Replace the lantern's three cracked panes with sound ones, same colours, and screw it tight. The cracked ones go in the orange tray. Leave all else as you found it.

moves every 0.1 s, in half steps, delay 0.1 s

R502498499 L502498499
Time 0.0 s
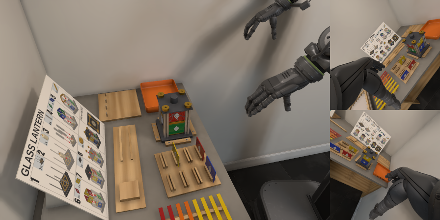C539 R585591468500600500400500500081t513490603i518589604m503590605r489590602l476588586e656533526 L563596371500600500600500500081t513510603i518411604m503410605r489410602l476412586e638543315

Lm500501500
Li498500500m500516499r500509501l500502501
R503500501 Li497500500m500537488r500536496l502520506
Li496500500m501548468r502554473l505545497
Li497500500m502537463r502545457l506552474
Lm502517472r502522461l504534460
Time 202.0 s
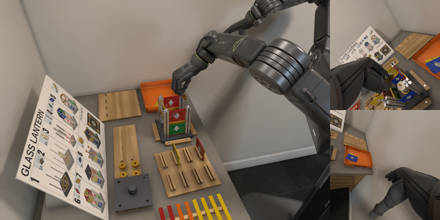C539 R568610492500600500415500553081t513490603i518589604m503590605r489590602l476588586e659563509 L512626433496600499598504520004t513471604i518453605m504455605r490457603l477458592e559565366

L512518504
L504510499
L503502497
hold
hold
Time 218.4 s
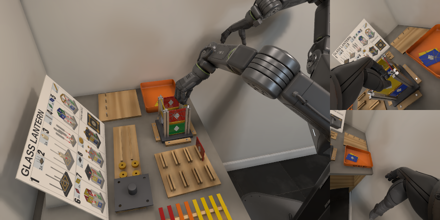C539 R568610492500600500415500553081t513490603i518589604m503590605r489590602l476588586e659563509 L514637434500600500598500522002t513468605i517453605m503454605r490454602l477457592e557569369

Lt500505500i500494500m500494500r500493500l500493500
Lt500506500i500494500m500494500r500493500l500490500
hold
Ll500494500
hold
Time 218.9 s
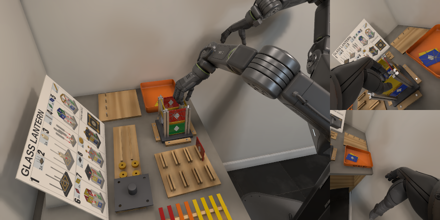C539 R568610492500600500415500553081t513490603i518589604m503590605r489590602l476588586e659563509 L514637434500600500598500522015t513474605i518447605m503447605r490446602l477447592e557569369

hold
hold
L501484497
L501464497500502500500
L501432497500510500500
L501406497500522500500e524454477
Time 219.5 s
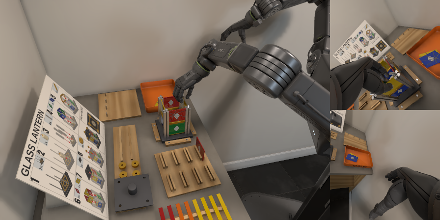C539 R568610492500600500415500553081t513490603i518589604m503590605r489590602l476588586e659563509 L514633435500600500598500521015t513475604i518447605m503447605r490446602l477445592e557569369

L501384497500540500500e527446462
L501374496500556500500e523452448
L502372493500566500500e509470438
L499378492500570500500e500484437
L498406486502570499500e490500438
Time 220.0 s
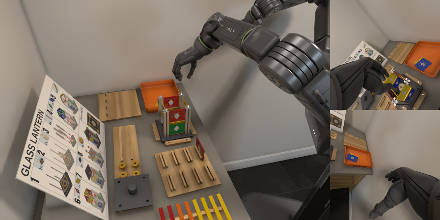C539 R568610492500600499415500553081t513490603i518589604m503590605r489590602l476588586e659563509 L514609434500600500599500486015t513475604i518447605m503447605r490446602l477445592e561559360

L497442478502570499500
L495490466500570500500
L493532454500570500500
L490572444500570500500
L490598442500570500500
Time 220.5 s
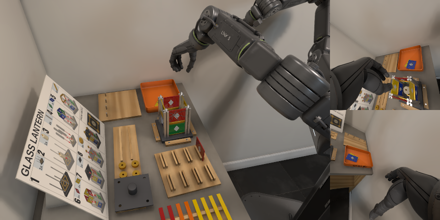C539 R568610492500600499415500553081t513490603i518589604m503590605r489590602l476588586e659563509 L513603429500600500579500439015t513475604i518447605m503447605r490446602l477445592e557563344

L491614448500568500500
L493614460500564500500
L498594475502552499500
L500568487502536499500
L503536495500520500500
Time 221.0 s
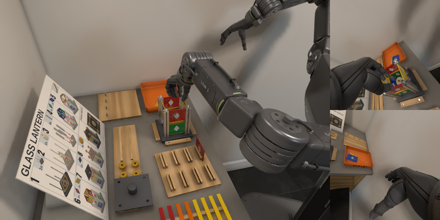C539 R568610492500600500415500553081t513490603i518589604m503590605r489590602l476588586e659563509 L511625420500600500543500410015t513475604i518447605m503447605r490446602l477445592e549582330

L503516497
hold
hold
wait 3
L501508497
L499518498
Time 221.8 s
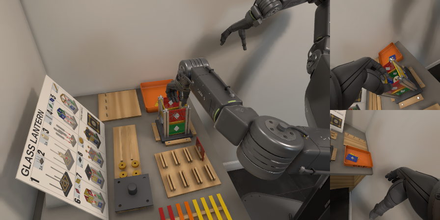C539 R568610492500600500415500553081t513490603i518589604m503590605r489590602l476588586e659563509 L511628420500600500538500407015t513475604i518447605m503447605r490446602l477445592e548586329

L499532496500502500500e497510499
L499540496
L501538497
L501528497
L501516497
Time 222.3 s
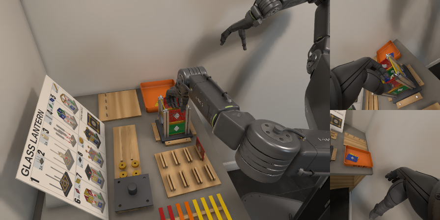C539 R568610492500600500415500553081t513490603i518589604m503590605r489590602l476588586e659563509 L511635420500600500537500407015t513475604i518447605m503447605r490446602l477445592e547588329

hold
hold
hold
Lt500495500i500505500m500505500r500505500l500506500
hold
Lt500495500i500505500m500505500r500505500l500506500
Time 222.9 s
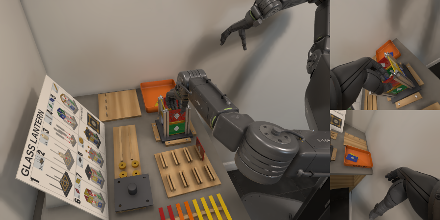C539 R568610492500600500415500553081t513490603i518589604m503590605r489590602l476588586e659563509 L511637419500600500537500407012t513473605i518449605m503449605r490448602l476447592e547589329

Lt500495500i500505500m500505500r500505500l500507499
Lt500495500i500505500m500505500r500505500
Lt500495500i500505500m500505500r500506500
L504500499t500497499i500501499m500501499r500502499l501503500
Lt501492496i500503498m501501498r500503499
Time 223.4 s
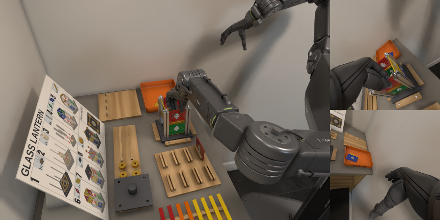C539 R568610492500600500415500553081t513490603i518589604m503590605r489590602l476588586e659563509 L511637420500600500537500407001t513469605i518456606m503455606r490454603l476456591e547589329

Lt501486494i499504497m501502498r500504498
Li499505498r500503499l500501500
L501498497m500504499r501504498
Lt502489496
hold
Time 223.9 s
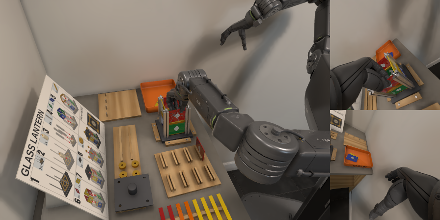C539 R568610492500600500415500553081t513490603i518589604m503590605r489590602l476588586e659563509 L511637420500600500537500407000t513467604i517455605m504454605r489454603l477458592e547589329

Lm500503498r500503499
hold
hold
L501498497502514499500
L501494497500528500500
L501482497500528500500
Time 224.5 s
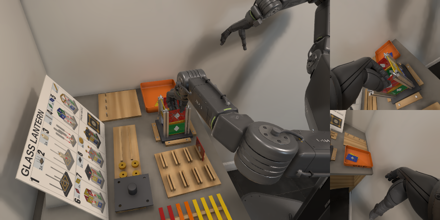C539 R568610492500600500415500553081t513490603i518589604m503590605r489590602l476588586e659563509 L511637420501600500533500406000t513467604i517455605m503454605r489454603l477458592e547590329

L502464499
L502438499
L504414499500504500500t500489496i500507497e508464510
L501398497e509458514
L501394502e509454522
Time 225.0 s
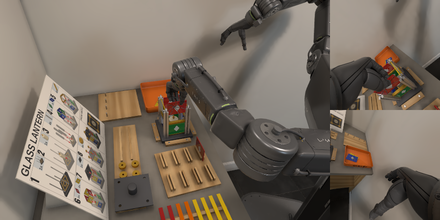C539 R568610492500600500415500553081t513490603i518589604m503590605r489590602l476588586e659563509 L511626420500600500522500403000t513466604i517455605m503455605r489455602l477458592e547589330

L497400511
L495414525503498501500
L494442540509484510500
L492472553518468517500
L489502571526454523500
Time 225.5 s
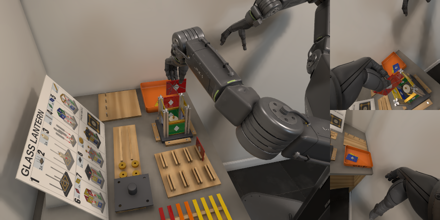C539 R568610492500600500415500553081t513490603i518589604m503590605r489590602l476588586e659563509 L509608425498600502527503404000t513466604i517455605m503455605r489455602l477458592e548581336

L486526587531448525500e509470535
L482542600534444527500
L483550609535444529500
L486554612535446529500
L485556610535446529500
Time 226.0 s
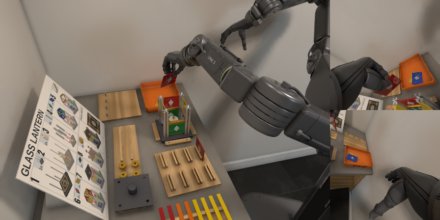C539 R568610492500600500415500553081t513490603i518589604m503590605r489590602l476588586e659563509 L504614445475595518559530425000t513466604i517455605m503455605r489455602l477458592e550574345

L487560603535446531500
L487564595537446530500
L491576583532454527500e495610613
L494588571526462521500e497640600
L497602554517476513500e499650574
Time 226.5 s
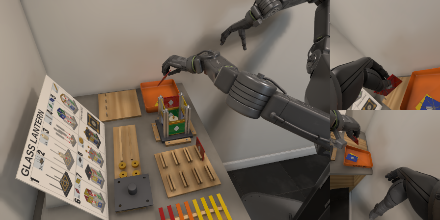C539 R568610492500600500415500553081t513490603i518589604m503590605r489590602l476588586e659563509 L500628466449583524572556460000t513466604i517455605m503455604r489455602l477458592e549585370

Re498500501 L497608535e503646547
L497592518e505618528
L499568504e505586509
L502538499e504550507
Re496504506 Le503524503
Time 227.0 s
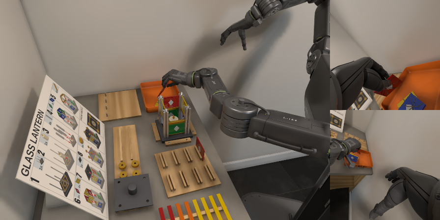C539 R568610492500600500415500553081t513490603i518589604m503590605r489590602l476588586e659563509 L499647473444579524573561469000t513466604i517455605m503455604r489455602l477458592e550612380

Lt499489496r501502499
hold
hold
hold
L501508497
L501522497e504526507
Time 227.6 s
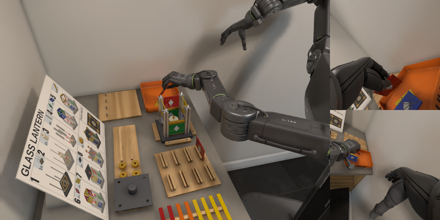C539 R568610492500600500415500553081t513490603i518589604m503590605r489590602l476588586e658563509 L499648473444579525573561469000t513466604i517455605m503455604r490456602l477458592e550615380

L501536497e507544502
L503544497e509554501
L503542497e509548503
L501532497t500492497i500505498m500502499r500501500e510538505
L501518497t500497499i500502499m500501500r500501500e508524504
